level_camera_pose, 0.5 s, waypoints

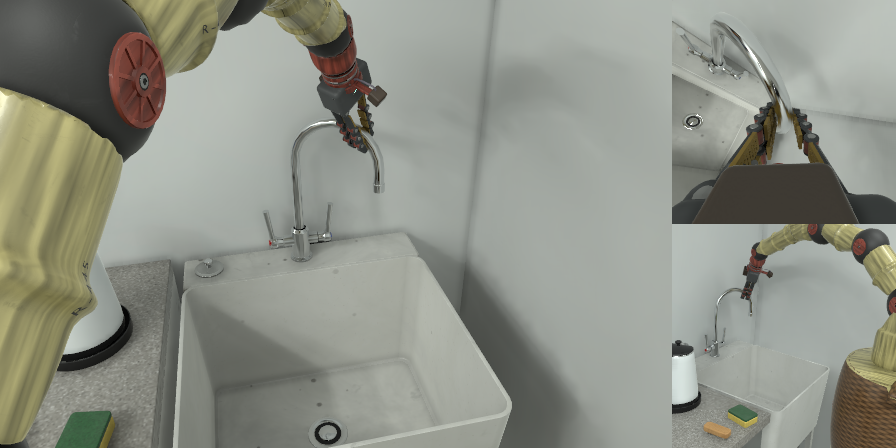R 41 401 1031, 22 84 50, 62 -52 59, 26. Camera 1587, -1 51 86, 100 3 0
R510600508522584550562448559026

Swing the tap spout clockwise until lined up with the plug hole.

R509600505527583549566447554000
